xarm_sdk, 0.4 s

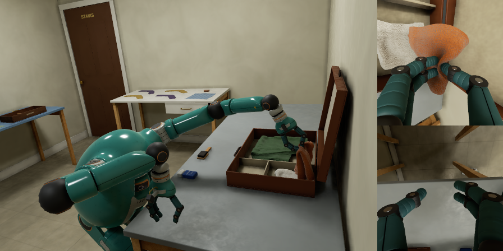R 431 -254 930, 0 -1 -100, -100 -8 1, 47, tips 0 -33 145, 12 31 147, -12 32 147. L 781 306 986, 52 4 -85, 85 6 52, 2, tips 0 9 143, 12 -11 145, -12 -10 145. Base. Camera 916 -888 1506, -47 82 -31, 88 46 -10
right.set_servo_cartesian([431.4, -254.2, 930.1, 179.7, -0.4, -85.2])
right.set_gripper_position(317)
right.move_thumb(0.0, -32.6, 145.2)
right.move_index(11.5, 31.4, 146.7)
right.move_middle(-11.5, 31.6, 146.6)
left.set_servo_cartesian([780.6, 305.9, 986.3, 148.6, -0.4, 94.1])
left.set_gripper_position(12)
left.move_thumb(0.0, 8.8, 143.1)
left.move_index(11.5, -10.7, 144.7)
left.move_middle(-11.5, -9.6, 145.2)
base.move(0.0, 0.0, 0.0)

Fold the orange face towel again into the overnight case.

right.set_servo_cartesian([431.3, -254.1, 930.2, 179.7, -0.4, -85.2])
right.set_gripper_position(320)
right.move_thumb(0.0, -32.7, 145.2)
right.move_index(11.5, 31.7, 146.6)
right.move_middle(-11.5, 31.4, 146.6)
left.set_servo_cartesian([800.4, 307.2, 970.6, 145.4, -0.6, 94.0])
left.set_gripper_position(0)
left.move_thumb(0.0, -18.2, 125.6)
left.move_index(11.5, 11.3, 133.5)
left.move_middle(-11.5, 12.7, 133.6)
